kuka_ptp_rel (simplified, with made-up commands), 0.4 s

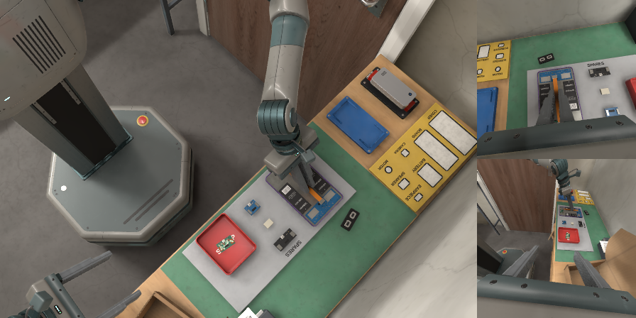R joints 30 52 -34 122 -88 70 -37, 487 -151 201, 5 74 -67, 100 -8 0, 90. L joints 37 52 -58 114 -148 74 57, 610 308 47, 49 1 -87, 1 -100 -1, 11. Torso joints 834. Base. Camera 693 -11 1179, -21 21 -96, 70 72 0

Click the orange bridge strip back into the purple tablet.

R: PTP_REL {A1 0.00, A2 0.01, A3 0.01, A4 -0.05, A5 0.04, A6 0.00, A7 -0.05}
L: PTP_REL {A1 -0.14, A2 -0.15, A3 -0.03, A4 -0.24, A5 -0.19, A6 -0.16, A7 -0.03}
L: GRIP(0.0)
